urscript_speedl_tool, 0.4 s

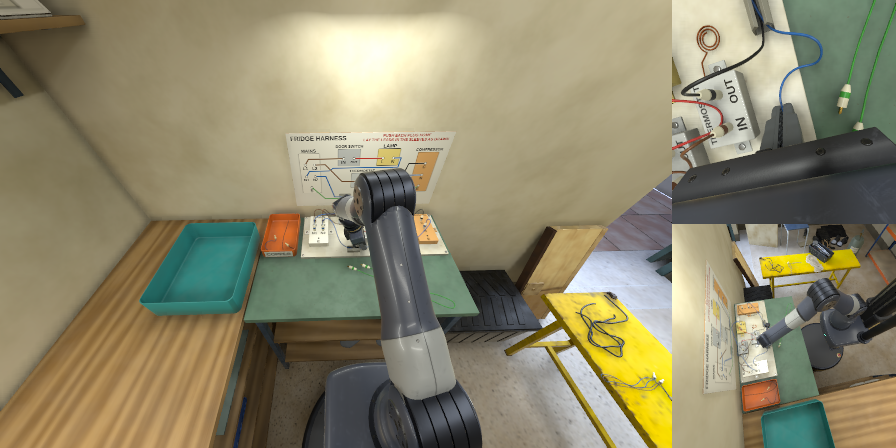R 112 695 568, 36 93 2, 4 0 -100, 2. Base. Head 0 45. Camera 728, 0 71 71, 100 0 0

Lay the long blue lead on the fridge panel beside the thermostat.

speedl(in_tool([-0.003, 0.001, 0.010, 0.00, 0.05, -0.01]), a=5)
rq_move(243)
set_base([0.000, 0.000, 0.000])
set_head([0.00, 0.00])
